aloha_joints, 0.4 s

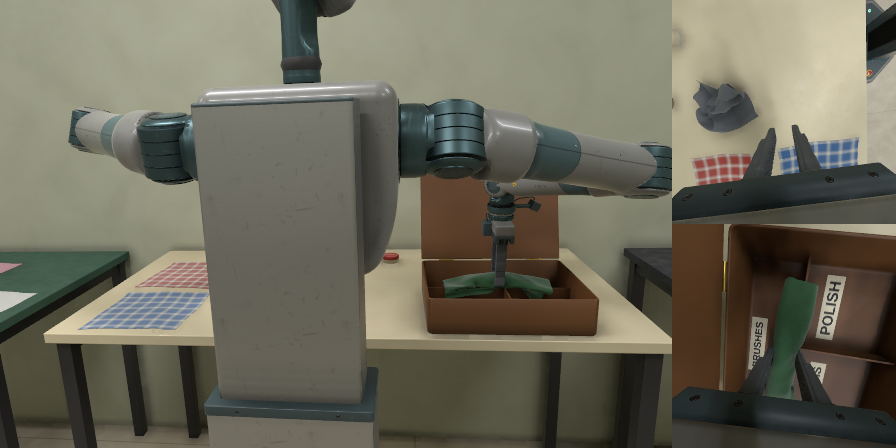R joints 65 65 -80 110 -108 78 -45, 546 -403 73, 10 0 -100, -100 0 -10, 41. L joints 98 53 -110 110 -91 75 -33, 563 309 153, 1 0 -100, -100 -1 -1, 30. Torso joints 757. Base. Camera -786 -164 535, 96 14 -23, 13 -99 -4
[1.704, 0.924, -1.921, 1.925, -1.587, 1.310, -0.573, 0.23, 1.128, 1.139, -1.390, 1.923, -1.892, 1.356, -0.777, 0.32, 0.757, 0.000, 0.000, 0.000]

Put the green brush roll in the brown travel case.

[1.704, 0.925, -1.921, 1.926, -1.587, 1.310, -0.573, 0.23, 1.115, 1.074, -1.393, 1.808, -1.906, 1.328, -0.824, 0.30, 0.757, 0.000, 0.000, 0.000]
